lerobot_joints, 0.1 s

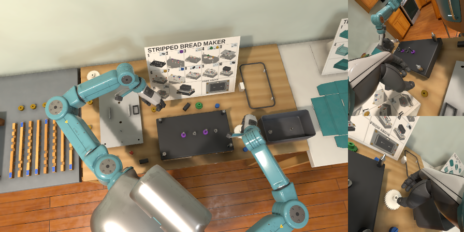R joints 94 26 -81 94 54 -72 54, 609 -57 76, -1 1 -100, 96 28 0, 30, tips 15 25 125, 24 69 126, 6 69 125. L joints 91 85 -68 115 119 -73 -44, 418 318 143, 0 0 -100, -28 96 0, 28, tips 15 -26 124, 24 -69 125, 6 -68 125. Torso joints 209. Base. Camera 163 -5 1195, 25 20 -95, 62 -78 0
{"right_j1.pos": 94.0, "right_j2.pos": 25.8, "right_j3.pos": -81.1, "right_j4.pos": 93.6, "right_j5.pos": 54.0, "right_j6.pos": -72.1, "right_j7.pos": 53.7, "right_grip.pos": 31, "right_thumb_x.pos": 15.1, "right_thumb_y.pos": 24.6, "right_thumb_z.pos": 124.6, "right_index_x.pos": 23.7, "right_index_y.pos": 69.1, "right_index_z.pos": 125.7, "right_middle_x.pos": 6.3, "right_middle_y.pos": 69.3, "right_middle_z.pos": 125.2, "left_j1.pos": 91.2, "left_j2.pos": 84.6, "left_j3.pos": -67.6, "left_j4.pos": 115.3, "left_j5.pos": 119.0, "left_j6.pos": -73.3, "left_j7.pos": -44.4, "left_grip.pos": 29, "left_thumb_x.pos": 14.7, "left_thumb_y.pos": -25.6, "left_thumb_z.pos": 124.2, "left_index_x.pos": 24.1, "left_index_y.pos": -68.5, "left_index_z.pos": 124.9, "left_middle_x.pos": 6.2, "left_middle_y.pos": -68.2, "left_middle_z.pos": 125.4, "t1.pos": 209.1, "forward.pos": 0.0, "left.pos": 0.0, "turn_left.pos": 0.0}

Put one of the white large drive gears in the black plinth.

{"right_j1.pos": 93.3, "right_j2.pos": 26.1, "right_j3.pos": -81.5, "right_j4.pos": 93.1, "right_j5.pos": 53.0, "right_j6.pos": -71.1, "right_j7.pos": 53.3, "right_grip.pos": 31, "right_thumb_x.pos": 15.3, "right_thumb_y.pos": 24.3, "right_thumb_z.pos": 124.6, "right_index_x.pos": 23.7, "right_index_y.pos": 69.2, "right_index_z.pos": 125.7, "right_middle_x.pos": 6.2, "right_middle_y.pos": 68.7, "right_middle_z.pos": 125.2, "left_j1.pos": 91.2, "left_j2.pos": 84.6, "left_j3.pos": -67.6, "left_j4.pos": 115.3, "left_j5.pos": 119.0, "left_j6.pos": -73.3, "left_j7.pos": -44.4, "left_grip.pos": 29, "left_thumb_x.pos": 14.8, "left_thumb_y.pos": -24.9, "left_thumb_z.pos": 124.2, "left_index_x.pos": 24.1, "left_index_y.pos": -68.6, "left_index_z.pos": 124.9, "left_middle_x.pos": 6.1, "left_middle_y.pos": -68.3, "left_middle_z.pos": 125.3, "t1.pos": 209.1, "forward.pos": 0.0, "left.pos": 0.0, "turn_left.pos": 0.0}
